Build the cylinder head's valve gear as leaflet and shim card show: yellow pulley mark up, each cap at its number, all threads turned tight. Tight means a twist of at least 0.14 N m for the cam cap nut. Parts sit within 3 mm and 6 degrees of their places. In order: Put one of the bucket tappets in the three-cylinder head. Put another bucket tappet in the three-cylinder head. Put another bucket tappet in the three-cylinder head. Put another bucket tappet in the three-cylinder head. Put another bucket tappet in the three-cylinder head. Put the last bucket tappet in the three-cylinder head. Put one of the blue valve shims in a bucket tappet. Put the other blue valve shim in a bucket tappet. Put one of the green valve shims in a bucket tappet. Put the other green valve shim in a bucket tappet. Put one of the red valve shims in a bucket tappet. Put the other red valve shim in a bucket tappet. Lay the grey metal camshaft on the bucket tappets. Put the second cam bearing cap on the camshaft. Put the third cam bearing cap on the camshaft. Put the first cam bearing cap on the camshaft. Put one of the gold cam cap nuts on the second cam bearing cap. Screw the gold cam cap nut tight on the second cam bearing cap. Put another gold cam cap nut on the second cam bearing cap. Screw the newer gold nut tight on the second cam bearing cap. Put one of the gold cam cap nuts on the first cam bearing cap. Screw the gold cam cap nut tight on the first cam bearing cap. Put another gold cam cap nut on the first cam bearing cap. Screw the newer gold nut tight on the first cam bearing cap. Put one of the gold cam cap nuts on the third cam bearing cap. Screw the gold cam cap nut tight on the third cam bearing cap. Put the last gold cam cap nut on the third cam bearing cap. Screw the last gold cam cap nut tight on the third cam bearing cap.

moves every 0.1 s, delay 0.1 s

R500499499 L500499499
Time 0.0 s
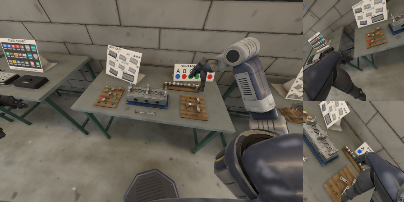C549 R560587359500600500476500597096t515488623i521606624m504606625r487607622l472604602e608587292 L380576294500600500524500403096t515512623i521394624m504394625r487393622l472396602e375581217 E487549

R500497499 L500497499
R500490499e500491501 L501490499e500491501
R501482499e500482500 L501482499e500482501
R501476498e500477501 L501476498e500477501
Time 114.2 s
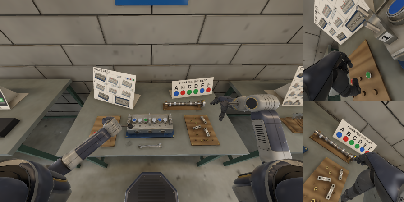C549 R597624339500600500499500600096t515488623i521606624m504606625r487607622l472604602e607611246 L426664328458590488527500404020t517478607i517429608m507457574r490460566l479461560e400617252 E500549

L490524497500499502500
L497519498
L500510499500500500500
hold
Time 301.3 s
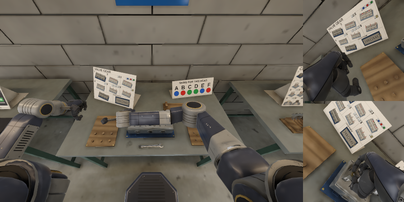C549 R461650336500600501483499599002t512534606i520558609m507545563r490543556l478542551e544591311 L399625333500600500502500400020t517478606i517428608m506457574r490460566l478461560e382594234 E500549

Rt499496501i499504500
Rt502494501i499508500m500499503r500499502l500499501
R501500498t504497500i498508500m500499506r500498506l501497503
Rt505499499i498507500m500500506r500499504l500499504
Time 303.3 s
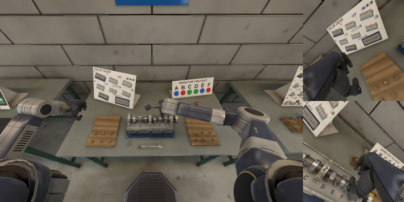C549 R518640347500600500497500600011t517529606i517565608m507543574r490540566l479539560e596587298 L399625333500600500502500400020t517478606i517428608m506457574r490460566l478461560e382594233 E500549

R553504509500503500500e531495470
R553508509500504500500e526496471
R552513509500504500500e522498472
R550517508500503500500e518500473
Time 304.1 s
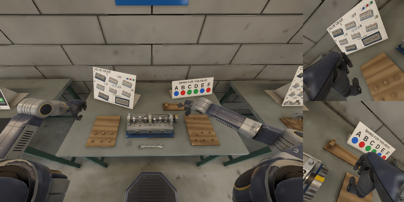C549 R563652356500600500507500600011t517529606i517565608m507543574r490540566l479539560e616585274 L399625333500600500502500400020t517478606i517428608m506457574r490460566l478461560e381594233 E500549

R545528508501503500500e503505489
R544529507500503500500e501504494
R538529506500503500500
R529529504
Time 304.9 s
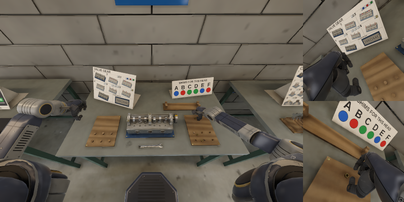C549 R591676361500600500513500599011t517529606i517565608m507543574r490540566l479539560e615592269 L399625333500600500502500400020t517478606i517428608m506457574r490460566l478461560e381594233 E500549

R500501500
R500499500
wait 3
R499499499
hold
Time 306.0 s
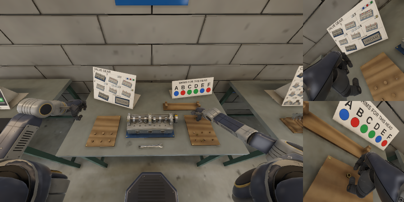C549 R591678362500600500513500599011t517529606i517565608m507543574r490540566l479539560e614594269 L399625333500600500502500400020t517478606i517428608m506457574r490460566l478461560e381594233 E500549

R500506499500500501500
R499512499e496502506
R499515499e495504506
R500513499e495506504
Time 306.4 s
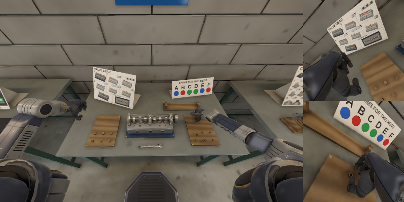C549 R590682362499600500513500599011t517529606i517565608m507543574r490540566l479539560e613594270 L399625333500600500502500400020t517478606i517428608m506457574r490460566l478461560e381594233 E500549

R500508498e497505502
R500502499500499500500e498502501
hold
hold
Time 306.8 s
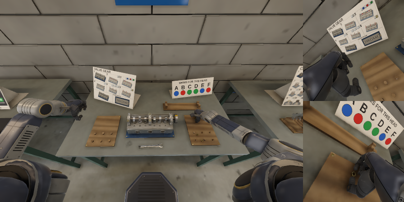C549 R591685362499600500512500599011t517529606i518565607m507543574r490540566l479539560e612596271 L399625333500600500502500400020t517478606i517428608m506457574r490460566l478461560e381594233 E500549

hold
Ri500500501
Rt500504500i500496501
hold
Rt500504500i500495500
Ri500495500
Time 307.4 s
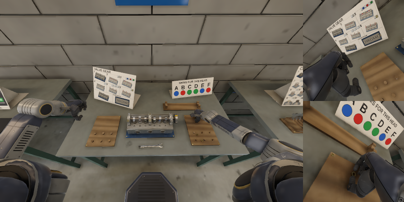C549 R591685362499600500512500599007t517531606i518562608m507543574r490540566l479539560e612596271 L399625333500600500502500400020t517478606i517428608m506457574r490460566l478461560e381594233 E500549

Rt500502500i500495500
Rt500502500i500495500
Rt500500499i500499499
Rt501502498i501498498m500500498r500501498l500500498
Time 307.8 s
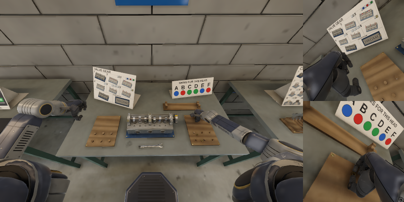C549 R591684362499600500512500599002t517533607i518558608m507543574r490540566l479539560e612596271 L399625333500600500502500400020t517478606i517428608m506457574r490460566l478461560e381594233 E500549

Rt501505497i501496497m500500497r500500497l501500497
Rt501504498m500500497r500500497
R500497499t500505498i501494498m500500497r500500497l501501497
R500492499m500500497r500500497
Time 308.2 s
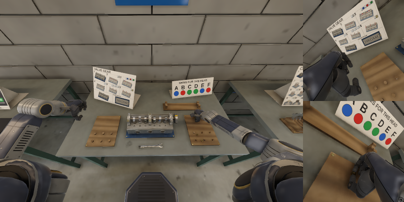C549 R590685362499600500512500599002t518534606i519558607m507544571r490540563l479539557e612596271 L399625333500600500502500400020t517478606i517428608m506457574r490460566l478461560e381594233 E500549

R500484499m500500497r500500497l500500498
R498479499i501494497m500500497r500500497l500500498
R489474498500499500500
R477470497500496500500t501506497m500500497r500501497l500501498e506487503
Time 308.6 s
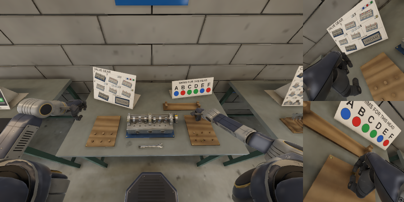C549 R590679362499600500512500599002t518534606i519558608m507544567r490540560l479540554e614594269 L399625333500600500502500400020t517478606i517428608m506457574r490460566l478461560e381594233 E500549

R467469497500494500500e505485506
R461468496500493500500e502487509
R459467496500493500500m500501498r499501499l500501499e500488511
R459468495499493500500e499488513
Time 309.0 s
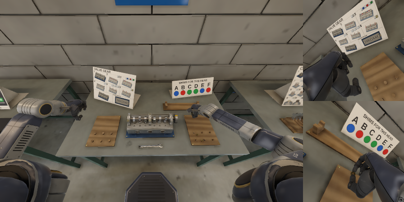C549 R577665361500600500505500600002t518534606i519558608m507544564r491541557l479541552e616588271 L399625333500600500502500400020t517478606i517428608m506457574r490460566l478461560e381594233 E500549

R458468495499493500500e497488516
R457469495500493500500r500502499e495488518
R457471496500493500500e492489521
R455474495500492500500e489492523
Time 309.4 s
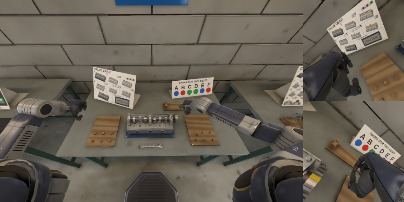C549 R558652359500600500494500600002t518534606i519558608m507545563r490542556l478541551e615583277 L399625333500600500502500400020t517478606i517428608m506457574r490460566l478461560e381594233 E500549

R452478495500492500500e486492526
R451482495500492500500e483494527
R450487495500491501500e479497527
R449491494500490501500e475499527
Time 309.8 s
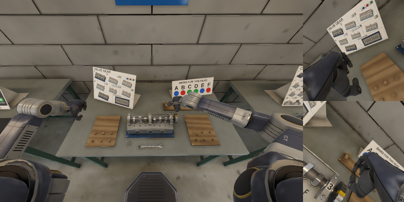C549 R538642357500600500482500598002t518534606i519558608m507545563r490543556l478541551e609580288 L399625333500600500502500400020t517478606i517428608m506457574r490460566l478461560e381594233 E500549

R449494494500491500500e472501527
R448497494500491500500e468502527
R448499494500491500500e467502525
R448498494500491501500e465501523
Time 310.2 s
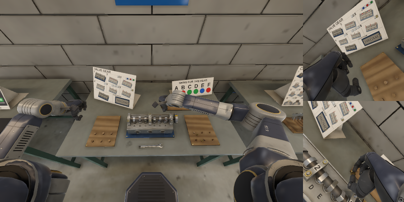C549 R515639354500600500468500595002t518534606i519558608m507545563r490543556l478541551e597580300 L399625333500600500502500400020t517478606i517428608m506457574r490460566l478461560e381594233 E500549

R449498494501491501500e463500521
R449498495501491500500e461500519
R449498495500491500500e459500517
R449498494500491501500e458499514
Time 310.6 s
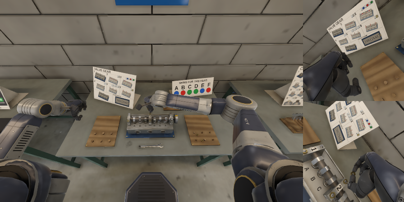C549 R492639352500600500455500589002t518534606i519558608m507545563r490543556l478541551e580580309 L399625333500600500502500400020t517478606i517428608m506457574r490460566l478461560e382594233 E500549

R450498494501491501500e459498511
R453498495501492500500e460499508
R461502495500493500500e465501505
R472509496500495501500e475505501
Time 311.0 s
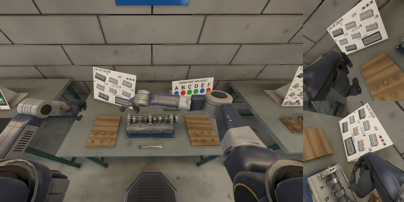C549 R469638350501600500444501583002t518534606i519558608m507545563r490543556l478541551e562579314 L399625333500600500502500400020t517478606i517428608m506457574r490460566l478461560e382594233 E500549

R484515497501497501500e484507499
R494518498
R500514498t500505498
R502506499
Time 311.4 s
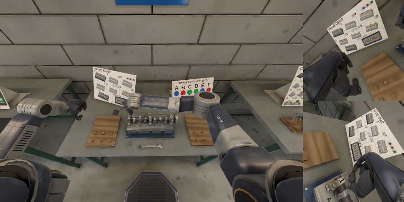C549 R461644349500600500439500580002t518534606i519558608m507545563r490543556l478541551e554581314 L399625333500600500502500400020t517478606i517428608m506457574r490460566l478461560e382594233 E500549

hold
hold
hold
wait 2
R502499499
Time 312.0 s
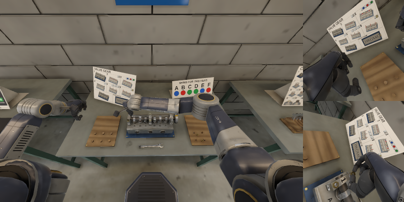C549 R461646349500600500440500580002t518534606i519558608m507545563r490543556l478541551e554582314 L399625333500600500502500400020t517478606i517428608m506457574r490460566l478461560e382594233 E500549

hold
hold
hold
R501503498
R502506497
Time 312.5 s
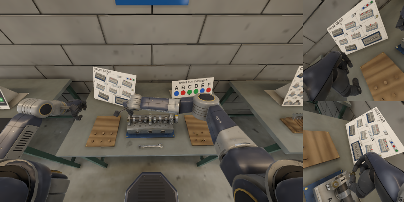C549 R461646349500600500440500580002t518534606i519558608m507545563r490543556l478541551e554582314 L399625333500600500502500400020t517478606i517428608m506457574r490460566l478461560e382594233 E500549

R502507498
R501506499
hold
R501502498
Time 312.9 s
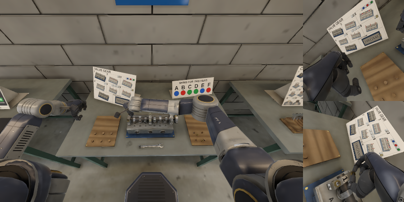C549 R461649349500600500440500580002t518534606i519558608m507545563r490543556l478541551e554584314 L399625333500600500502500400020t517478606i517428608m506457574r490460566l478461560e382594233 E500549

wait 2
Rt500502499i500496498
Rt501500500i500499500
Rt500498500i500501500
Rt500497500i500503500
Rt500495502i500504500
Rt500496500i500504500
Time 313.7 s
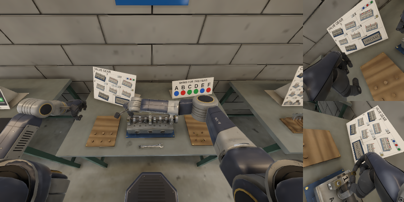C549 R461649349500600500440500580005t518532606i519560608m507545563r490543556l478541551e554584313 L399625333500600500502500400020t517478606i517428608m506457574r490460566l478461560e382594233 E500549

Rt500499500i500503500m500499504r500499502l500499502
Ri499502500m500499506r500498506l500499503
R501498499500498500500m499500507r500499504l501497504
R501496499500493500500m499500506r500498506l501499505
